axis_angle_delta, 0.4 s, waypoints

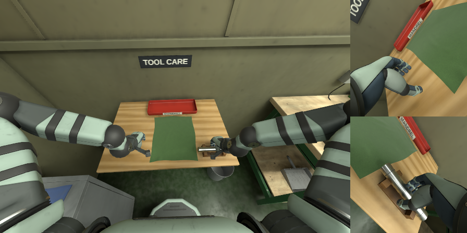R 398 -216 32, -10 -1 -99, 99 11 -10, 34, tips 13 16 105, 18 62 106, 3 62 105, -10 63 102. L 415 158 72, 1 0 -100, -100 6 -1, 52, tips 13 -7 105, 18 -72 106, 4 -71 105, -10 -72 102. Base. Camera 132 -2 626, 64 -2 -77, -3 -100 0

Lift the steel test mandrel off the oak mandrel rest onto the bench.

right position: 0.0 0.0 -0.2; rotation: 0.67 -0.74 0.07 0.1; gripper: 2.1; thumb: 0.0 0.8 0.0; index: 0.0 -0.4 0.0; middle: 0.0 -0.8 0.0; ring: 0.0 -0.8 0.0
left position: -0.1 0.0 0.0; gripper: 5.2; thumb: 0.0 0.1 0.0; index: 0.0 0.0 0.0; middle: 0.0 0.1 0.0; ring: 0.0 0.0 0.0
base: 0.0 0.0 0.0
